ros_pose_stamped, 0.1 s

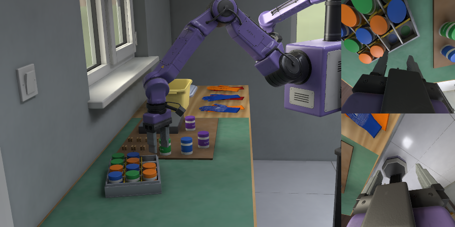R 513 -152 241, 0 0 -100, 0 -100 0, 94. L 230 662 105, 1 1 -100, 32 -95 0, 54. Base. Camera -914 1364 604, 80 -53 -28, -56 -83 -5
right_pose: {position: {x: 0.5126, y: -0.1517, z: 0.2409}, orientation: {x: 1.000, y: 0.000, z: 0.000, w: 0.000}}
right_gripper: {position: 0.0940}
left_pose: {position: {x: 0.2296, y: 0.6624, z: 0.1049}, orientation: {x: -0.987, y: -0.160, z: -0.003, w: 0.003}}
left_gripper: {position: 0.0537}
base: {forward: 0.0000, left: 0.0000, turn_left: 0.000}

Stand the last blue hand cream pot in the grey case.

right_pose: {position: {x: 0.5127, y: -0.1515, z: 0.2409}, orientation: {x: 1.000, y: 0.000, z: 0.000, w: 0.000}}
left_pose: {position: {x: 0.2611, y: 0.5976, z: 0.1067}, orientation: {x: -0.981, y: -0.194, z: 0.001, w: 0.001}}
base: {forward: -0.0001, left: -0.0001, turn_left: 0.000}
